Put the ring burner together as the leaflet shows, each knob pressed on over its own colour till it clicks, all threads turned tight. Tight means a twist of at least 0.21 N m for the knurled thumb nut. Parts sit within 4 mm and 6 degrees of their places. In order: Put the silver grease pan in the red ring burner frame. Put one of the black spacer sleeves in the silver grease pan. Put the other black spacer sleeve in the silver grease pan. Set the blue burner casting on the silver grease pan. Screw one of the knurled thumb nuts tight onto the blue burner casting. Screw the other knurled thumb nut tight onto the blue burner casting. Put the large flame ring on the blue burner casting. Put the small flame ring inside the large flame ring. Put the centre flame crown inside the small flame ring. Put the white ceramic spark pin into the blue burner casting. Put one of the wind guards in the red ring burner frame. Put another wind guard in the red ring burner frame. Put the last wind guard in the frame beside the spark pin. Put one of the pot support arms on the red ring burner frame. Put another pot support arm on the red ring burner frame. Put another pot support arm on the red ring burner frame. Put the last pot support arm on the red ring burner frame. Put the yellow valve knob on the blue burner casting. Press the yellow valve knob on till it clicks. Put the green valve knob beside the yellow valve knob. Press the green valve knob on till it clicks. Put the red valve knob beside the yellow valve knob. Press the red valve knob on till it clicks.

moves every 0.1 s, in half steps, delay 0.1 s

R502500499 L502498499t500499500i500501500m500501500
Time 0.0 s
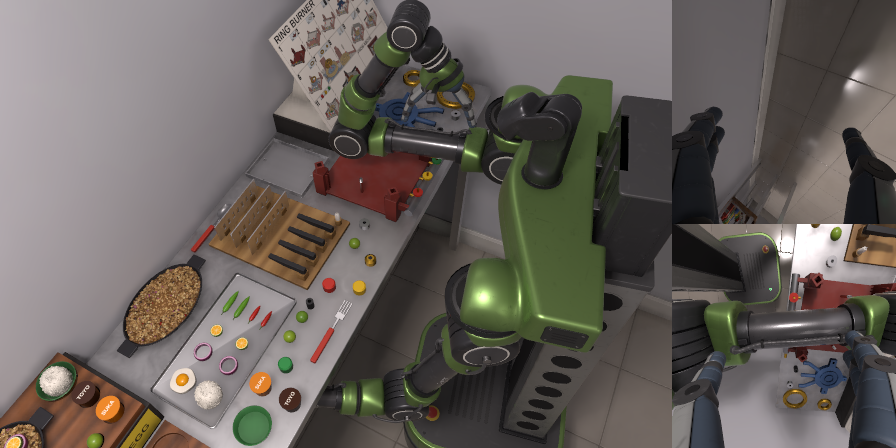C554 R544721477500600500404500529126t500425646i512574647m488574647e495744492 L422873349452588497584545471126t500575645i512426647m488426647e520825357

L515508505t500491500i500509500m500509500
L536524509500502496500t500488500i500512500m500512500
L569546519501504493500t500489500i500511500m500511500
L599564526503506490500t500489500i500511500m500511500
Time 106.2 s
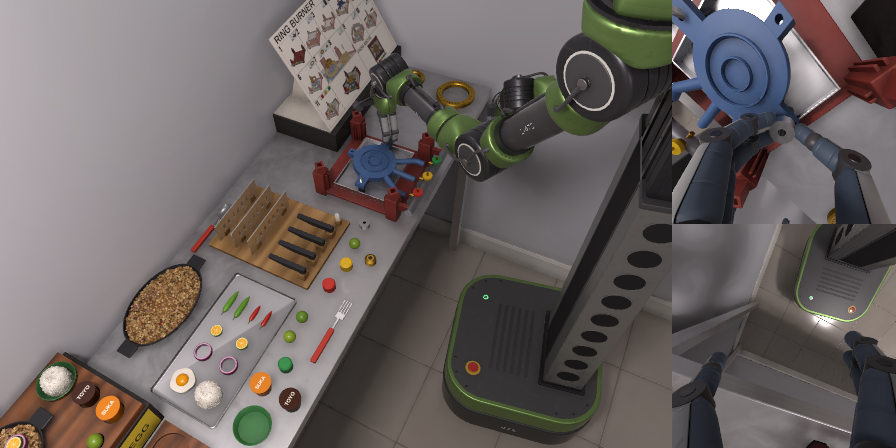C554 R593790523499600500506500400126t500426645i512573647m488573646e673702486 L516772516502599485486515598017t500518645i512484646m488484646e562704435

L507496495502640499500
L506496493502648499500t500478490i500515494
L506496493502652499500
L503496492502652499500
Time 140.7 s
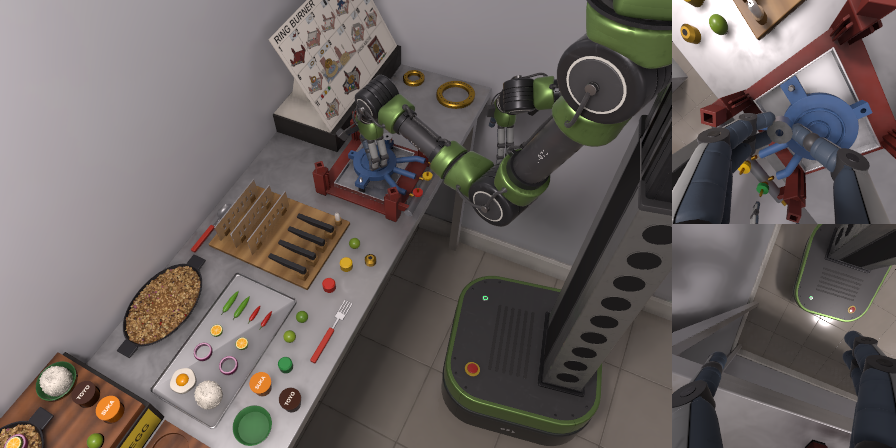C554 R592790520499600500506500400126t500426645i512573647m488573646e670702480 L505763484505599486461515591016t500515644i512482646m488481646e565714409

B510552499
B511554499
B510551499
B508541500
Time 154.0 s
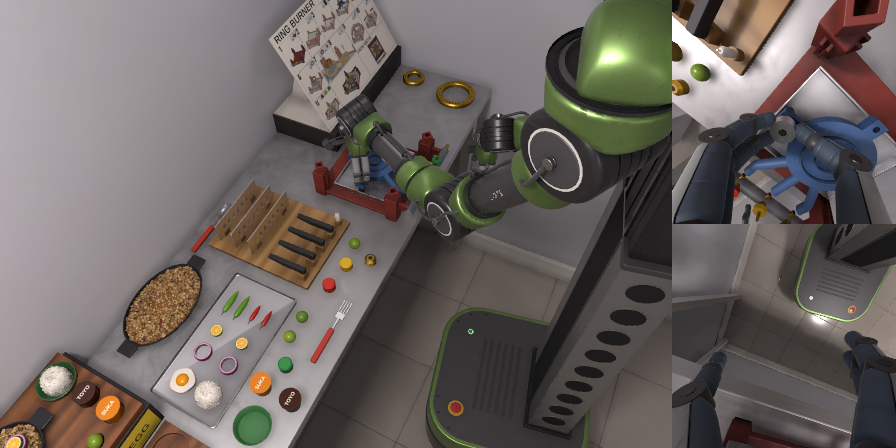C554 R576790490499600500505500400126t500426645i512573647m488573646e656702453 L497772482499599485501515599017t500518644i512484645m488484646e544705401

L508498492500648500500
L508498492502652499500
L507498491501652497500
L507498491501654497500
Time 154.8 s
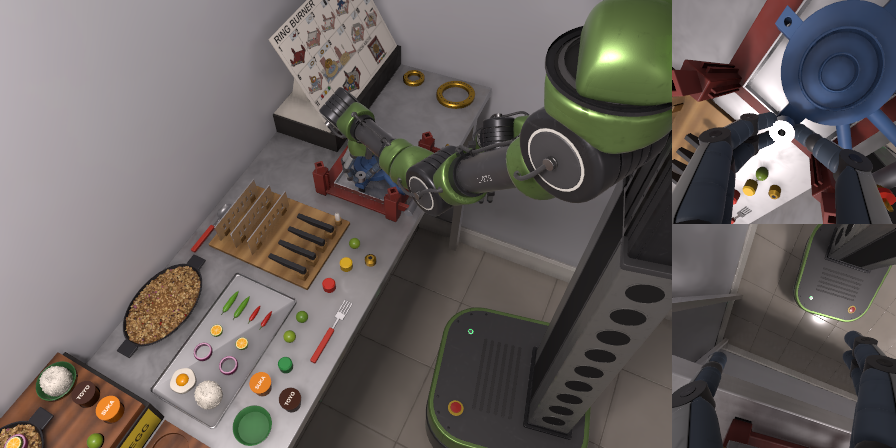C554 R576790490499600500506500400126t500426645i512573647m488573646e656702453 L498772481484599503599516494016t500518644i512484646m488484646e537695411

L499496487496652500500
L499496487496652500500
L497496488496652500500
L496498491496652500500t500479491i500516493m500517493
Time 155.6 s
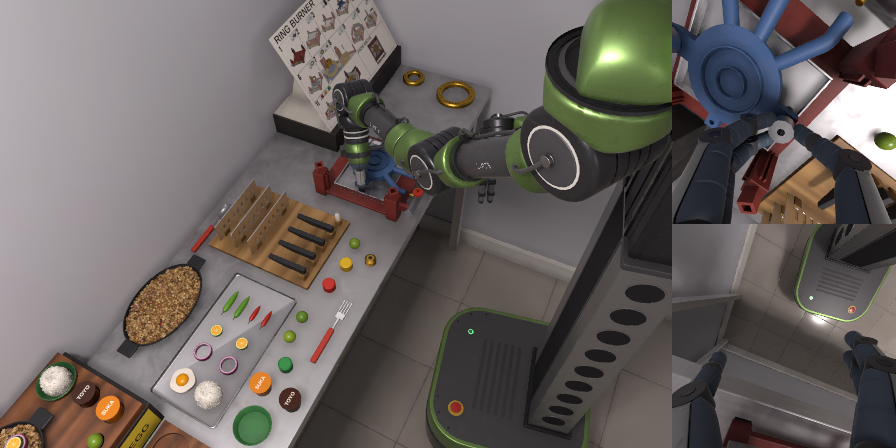C554 R576790490499600500506500400126t500426645i512573647m488573646e656702453 L497772481502599516495516401016t500517644i512483646m488484646e539693416

L497496497499652503500
L497496499499652503500
L497496499499652503500
L498496501499652503500
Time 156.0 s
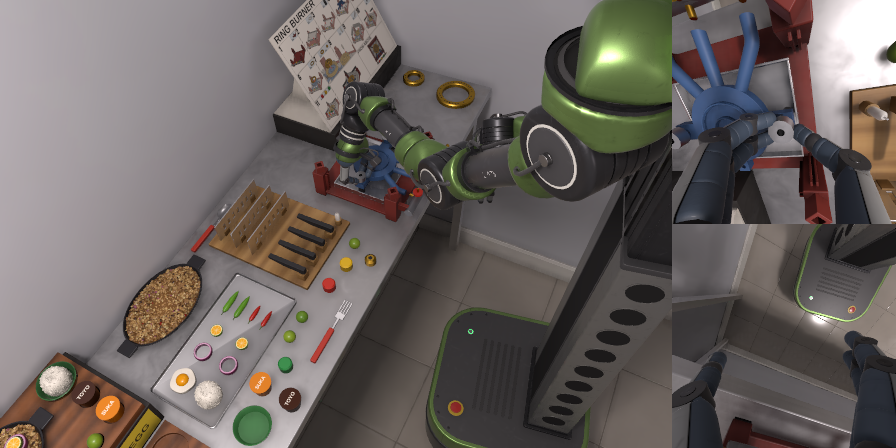C554 R576790490499600500506500400126t500426645i512573647m488573646e656702453 L497772481514599508418516445016t500517644i512483646m488483646e545700410

L500496500501652502500
L503496501501652502500
L503496501503650503500
L503496501503630503500
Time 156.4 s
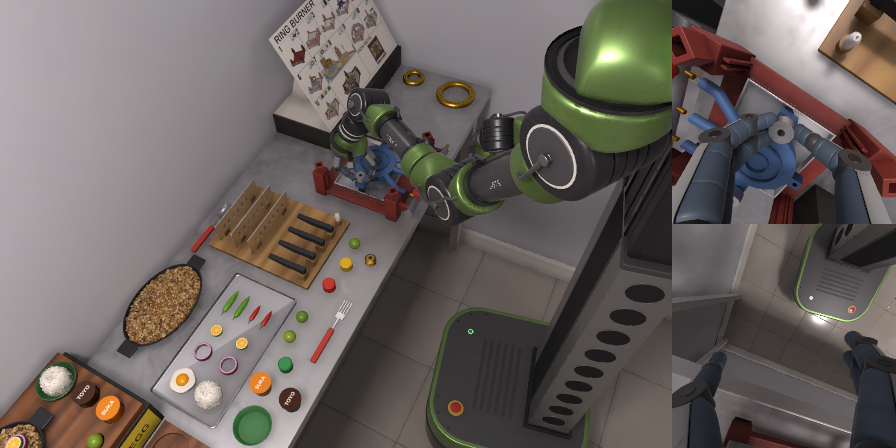C554 R576790491499600500505500400126t500426645i512573647m488573646e656702453 L497772481515599495404516523016t500517644i512484645m488484646e547704404

L502496499503604503500
L501496497503566501500
L501496497
hold
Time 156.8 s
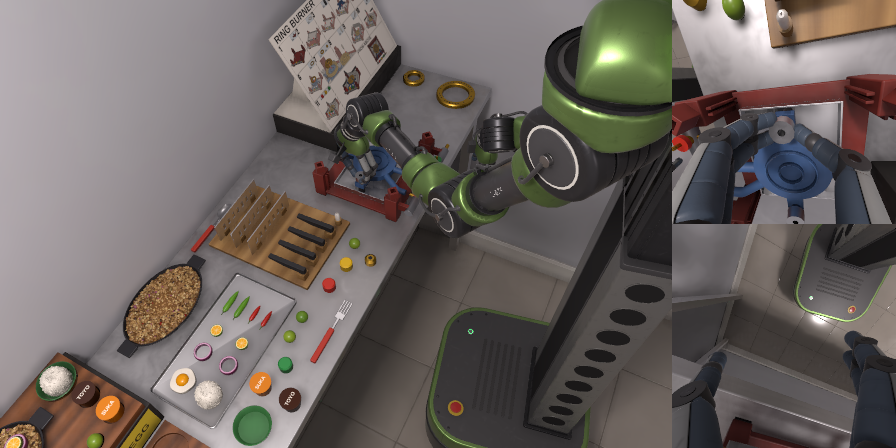C554 R577790490499600500505500400126t500426645i512573647m488573646e656702453 L497772482509599489430515569016t500517644i512484645m488484646e547706401

hold
hold
hold
L500496496502500499500t500485494i500512496m500514495
L500496496502496499500t500495499i500504499m500505499
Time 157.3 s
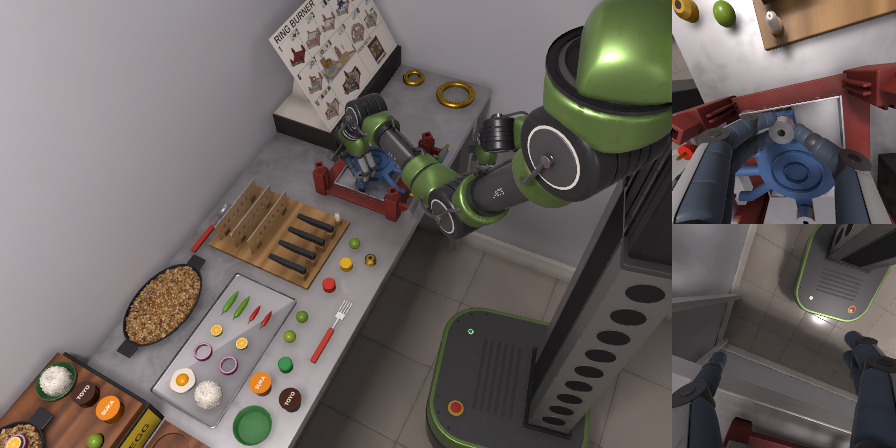C554 R576790490499600500505500400126t500426645i512573647m488573646e656702453 L497772482509599489432515572016t500517644i512484645m488484646e547706401

L500492494502472499500t500501500i500499500m500499500
L500492494501442497500t500502500i500498500m500498500
L499492492501406497500t500502500i500497500m500497500
L501494493501376497500t500502499i500496500m500497499
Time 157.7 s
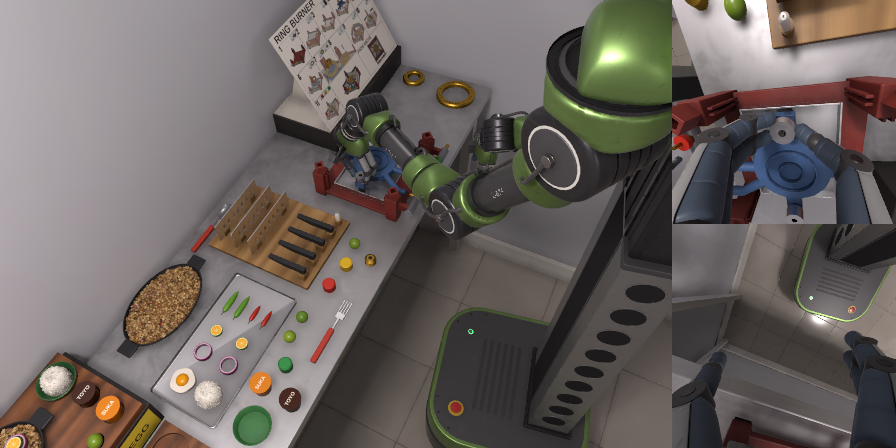C554 R576790490499600500506500400126t500426645i512573647m488573646e656702453 L497772481511599491421515559022t500520645i512482646m488481647e547706401

L502496495500360500500t500502499
L502498495499352503500
L500498496499350503500t500502500i500498500m500498500
L502498495499348503500
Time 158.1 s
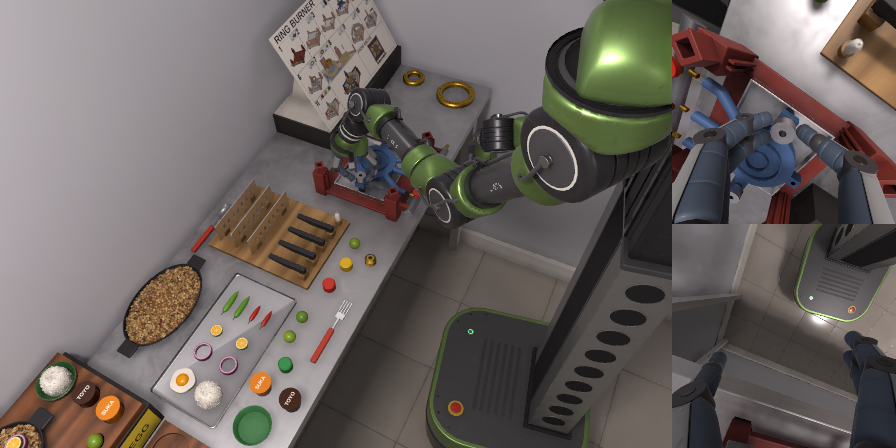C554 R576790490499600500506501400126t500426645i512573647m488573646e656702453 L497771480516599503403516480027t500523644i512479646m488478646e546702407

L502496495499348503500t500502501i500498501m500498501
L501498493498348501500
L503498492498348501500
L504498494498348501500i500499500
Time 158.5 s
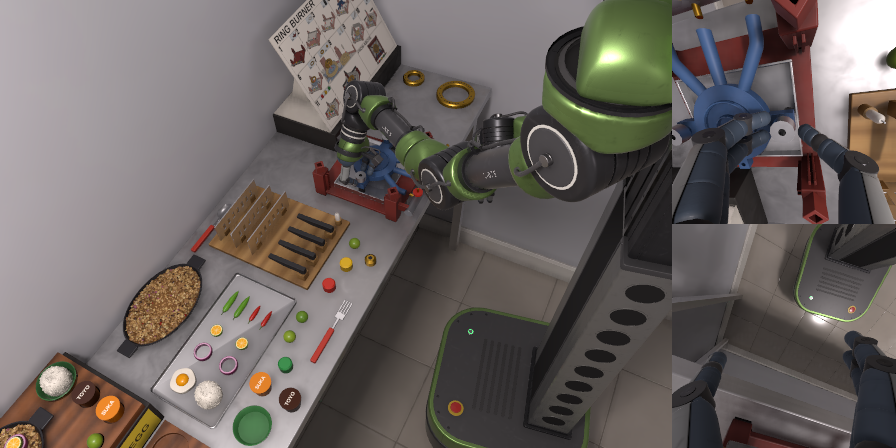C554 R576790490499600500505500400126t500426645i512573647m488573646e656702453 L497771480510599512442516420031t500524645i512477647m488476647e543698412

L506496493498348501500
L505496496498348501500
L505498496497350499500
L506498498497350499500
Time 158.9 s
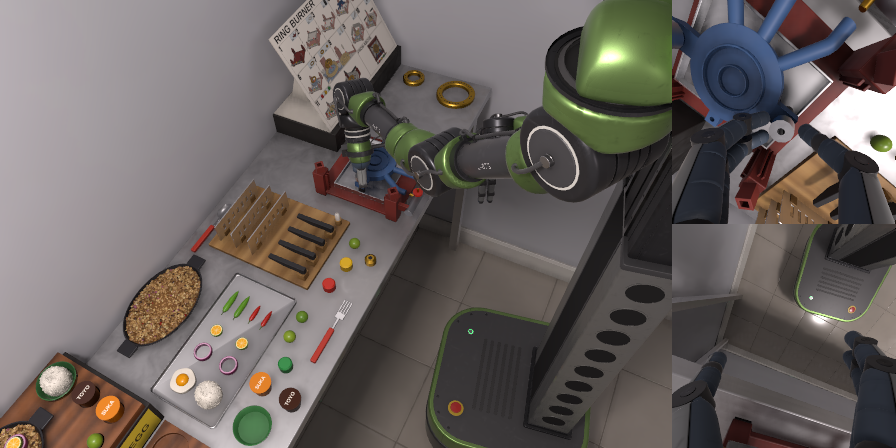C554 R576790490499600500505500400126t500426645i512573647m488573646e656702453 L498771481496599515529516406031t500525645i512476647m488476647e538692417

L506498498499350498500
L504496498499348498500
L504498500499348498500
L504498500499348498500
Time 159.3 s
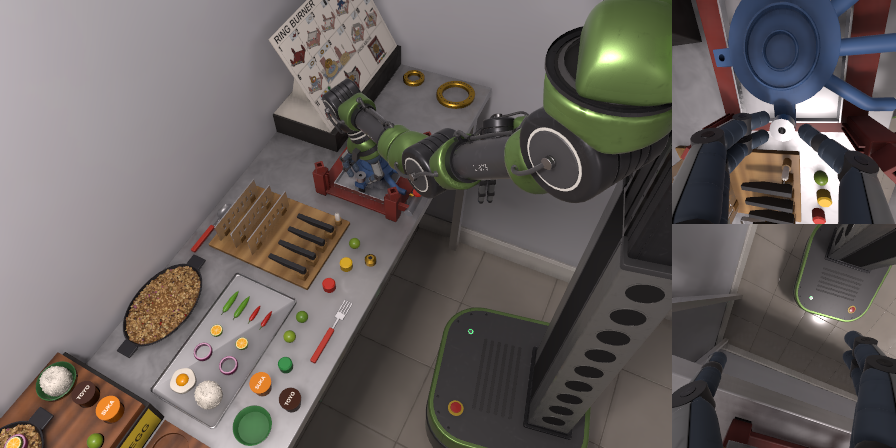C554 R576790490499600500506500400126t500426645i512573647m488573646e656702453 L498771481486599507589516457031t500525645i512476647m488476647e536693414

L504498500499348498500
L503498501501348497500
L503498501501348497500
L500498500502348499500
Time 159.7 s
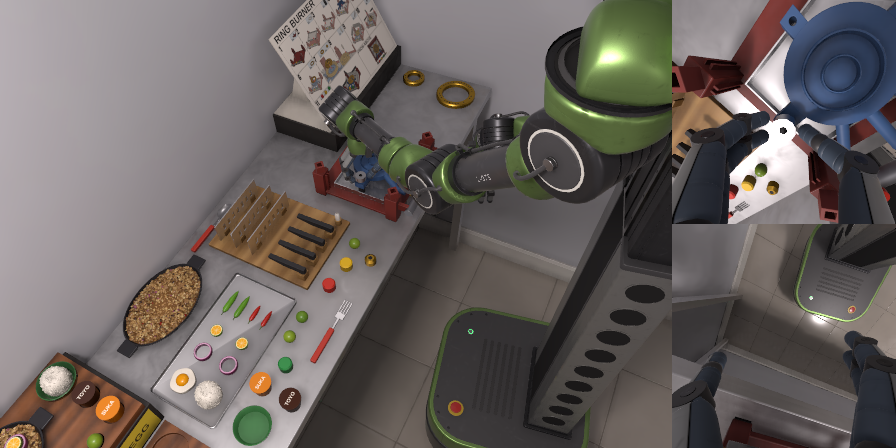C554 R576790490499600500506500400126t500426645i512573647m488573646e656702453 L498771481485599495595516527031t500525645i512476647m488476647e537697410

L500498500502348499500
L500498500502348499500
L500500500502348499500
L498502501503352501500
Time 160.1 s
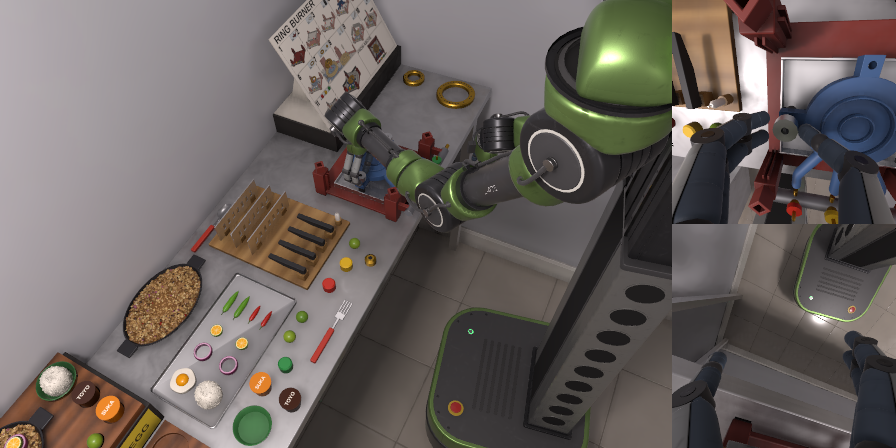C554 R576790490499600500506500400126t500426645i512573647m488573646e656702453 L498771481493599485543516589031t500525645i512476647m488476647e542703404

L498502501503372501500
L499502503503398501500
L501502502503436501500
L500500500503466501500
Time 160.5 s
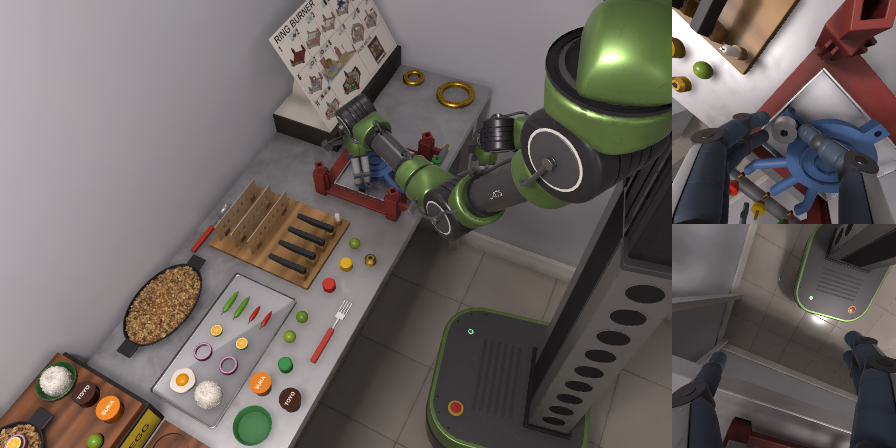C554 R576790490499600500505500400126t500426645i512573647m488573646e656702453 L497772482504599485475516595031t500525645i512476647m488476647e545705401

hold
hold
hold
hold
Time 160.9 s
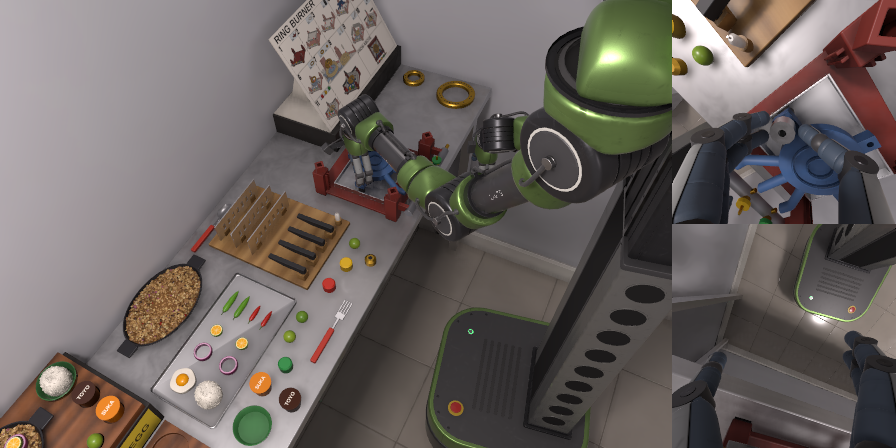C554 R576790490499600500505500400126t500426645i512573647m488573646e656702453 L497772482505599486469515594031t500525645i512476647m488476647e546706400

Lt500496500i500504500m500505500
Li500505500m500506500
Lt500496500i500505500
Lt500496500i500505500m500506500
Lt500501500i500505500m500506500
L503498497500506500500t500501500i500505500m500501499
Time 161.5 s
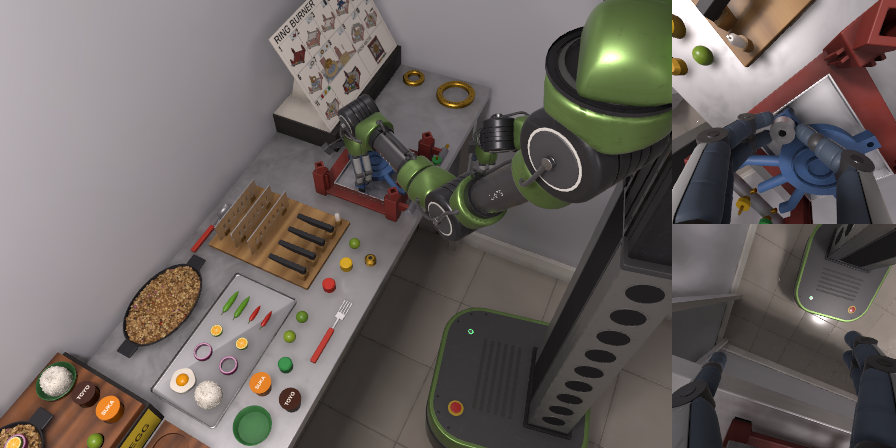C554 R576790490499600500505500400126t500426645i512573647m488573646e656702453 L497772482505599486469515594022t500521645i512482647m488482647e546706400

L503500497500528500500i500505500
L504500498500556500500t500494498i500503499m500506498
L504500498500592500500t500484494i500508496m500512496
L506498498500620500500t500481493i500511495m500514495
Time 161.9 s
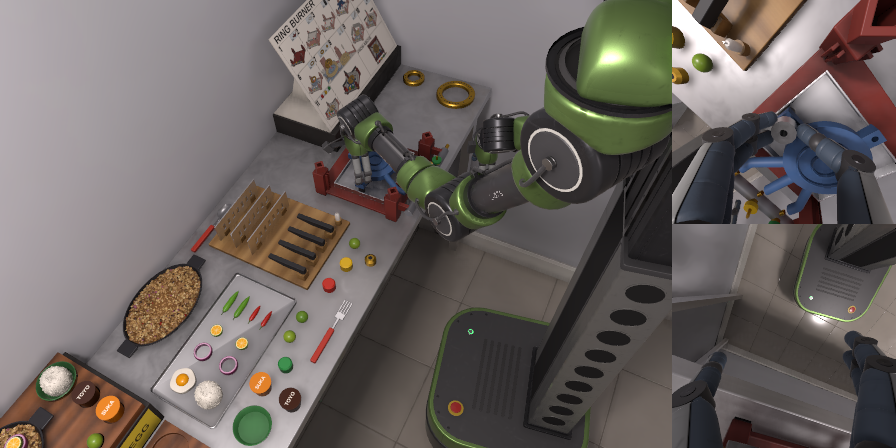C554 R576790490499600500506501400126t500426645i512573647m488573646e656702453 L497772482502599485486515598021t500522645i512484647m488484646e545705401

L506498498500638500500
L506498498502648499500t500481493i500513495m500514495
L507498497502652499500t500479491i500514494m500515494
L507498495501652497500t500477490i500516493m500517493
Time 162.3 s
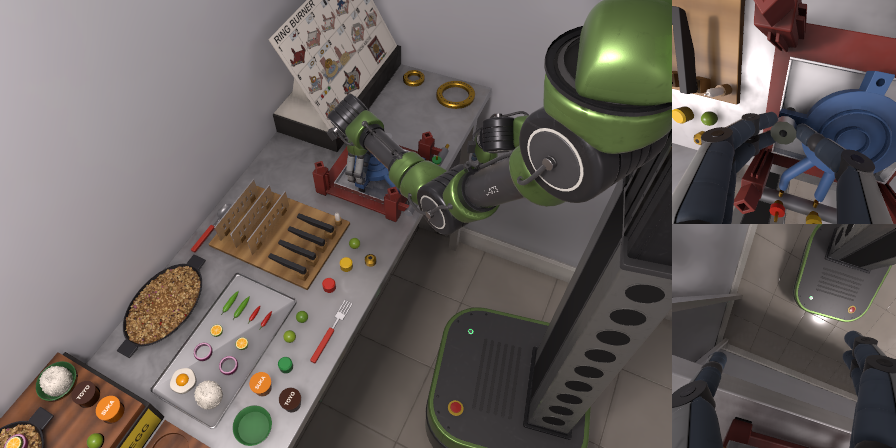C554 R576790490499600500505500400126t500426645i512573647m488573646e656702453 L498772482490599487555516582018t500520645i512485646m488485646e541702404

L505498496501652497500
L504498494499652498500i500517493
L504498494499652498500
L503498492499652498500
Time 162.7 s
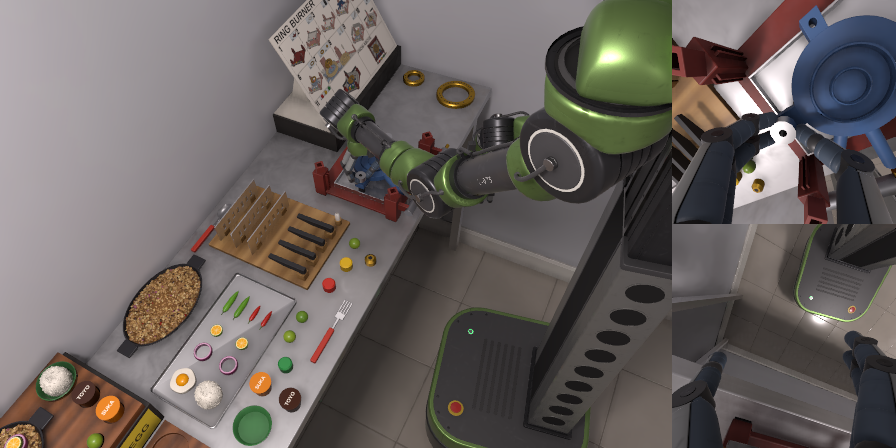C554 R576790490499600500505501400126t500426645i512573647m488573646e656702453 L498773481484599498598516514017t500519644i512485646m488485646e537696411

L501498493499652498500
L501498493499652498500
L501498493497652499500
L500498494498650501500
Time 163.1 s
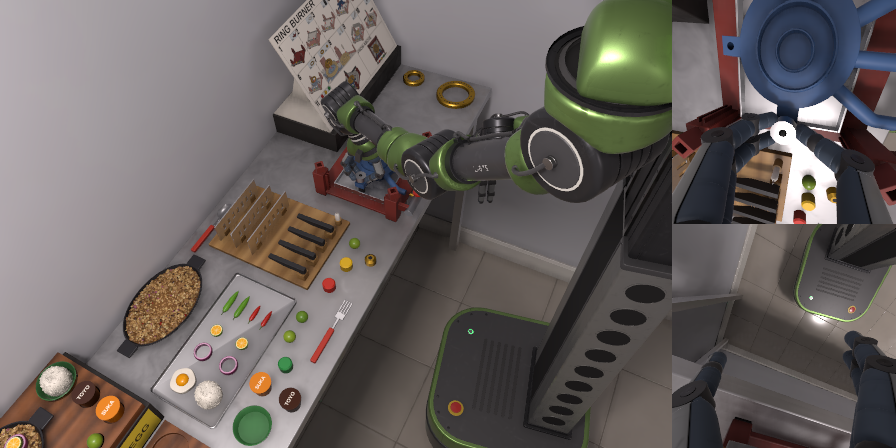C554 R576790490499600500505500400126t500426645i512573647m488573646e656702453 L498773481488599511576516437017t500519644i512484646m488485646e536691416

L500498494498650501500
L500498494498652501500
L498498494498652501500t500481493i500515494m500515494
L498498496498652501500t500480492i500516493m500517493
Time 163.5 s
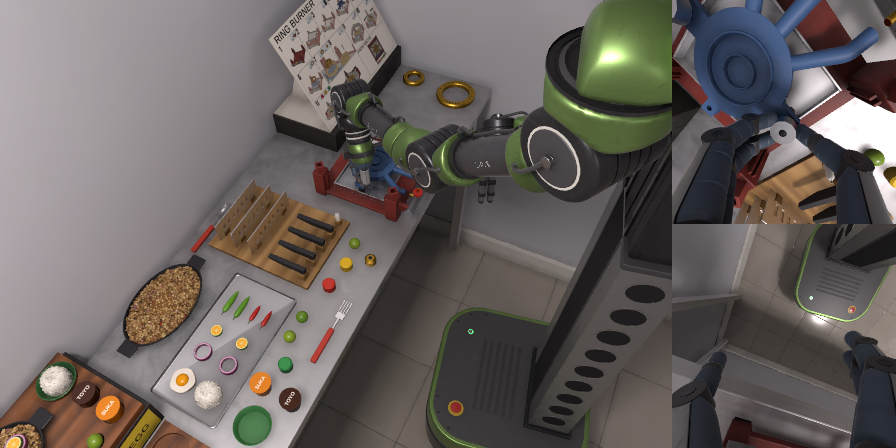C554 R576790490499600500506500400126t500426645i512573647m488573646e656702453 L497773481499599517505517402017t500519644i512484646m488485646e539693416

L498498496498652501500t500478491i500517493
L498498496499652503500t500480493i500515494m500516494
L499498498499652503500t500478491i500517493m500517493
L499498498499652503500t500481493i500515494m500516494
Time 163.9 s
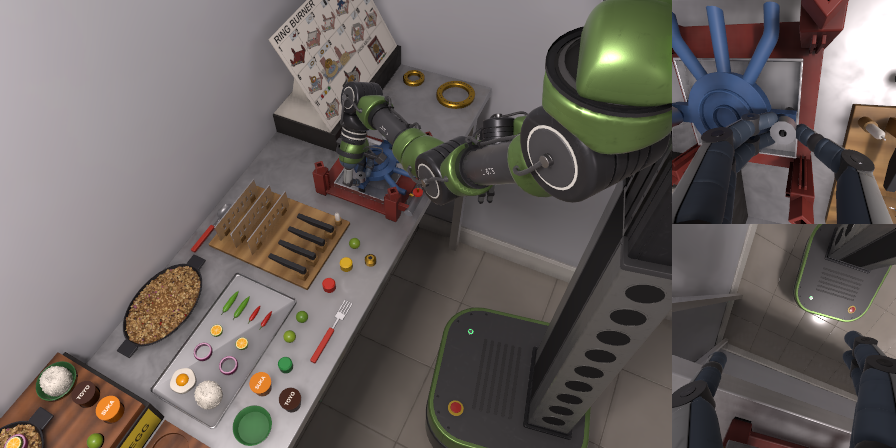C554 R576790490499600500506500400126t500426645i512573647m488573646e656702453 L497773481512599512431517429017t500519644i512484646m488485646e544698412

L499498498499652503500t500478491i500517493m500518493
L500498500499652503500
L500498500501652502500
L502498499501648502500
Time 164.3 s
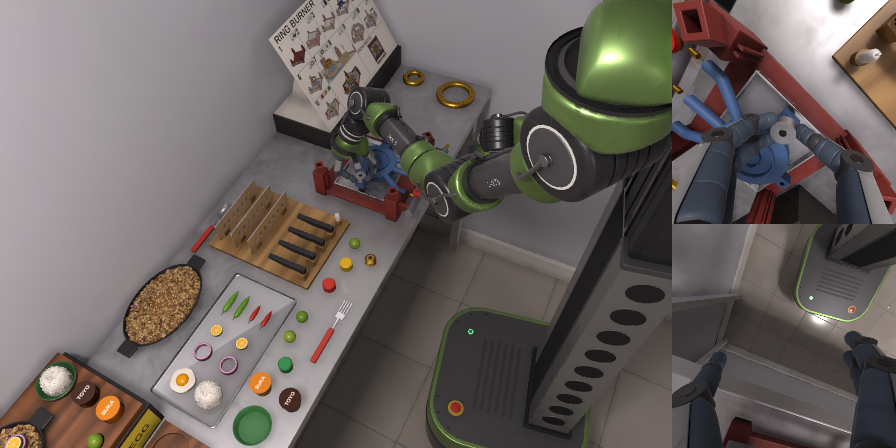C554 R576790490499600500505500400126t500426645i512573647m488573646e656702453 L497773481516599499401516503017t500519645i512485646m488485646e547703405

L500498500503628501500
L500498500503602501500
L500498500503566501500
hold
